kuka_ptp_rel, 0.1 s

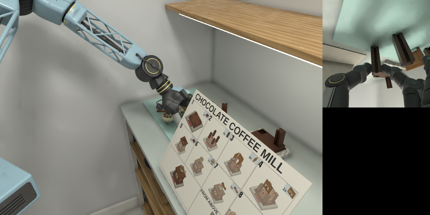R joints -25 55 -54 111 14 16 -16, 682 -325 876, 10 -62 -78, 99 -4 15, 16, tips 0 -21 176, 30 107 170, 0 19 178, -30 107 170. Torso joints 473. Base. Camera -17 -640 1438, 71 47 -52, 51 -85 -8

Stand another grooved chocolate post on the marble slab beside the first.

PTP_REL {A1 0.51, A2 -1.01, A3 0.05, A4 -0.16, A5 -0.75, A6 -0.15, A7 -1.05}
GRIP(1.8)
SET_index({index_x 0.0, index_y -2.6, index_z 1.5})
SET_ring({ring_x 0.0, ring_y -2.7, ring_z 1.5})
